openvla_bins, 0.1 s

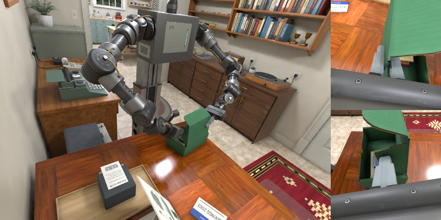R 80 107 846, 58 19 79, 72 33 -61, 0. L 228 82 935, -66 68 -32, -68 -35 65, 8. Base. Camera 668, 13 -85 -52

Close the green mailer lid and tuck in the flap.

124 130 134 113 134 114 0 124 127 133 113 134 115 10 128 128 128
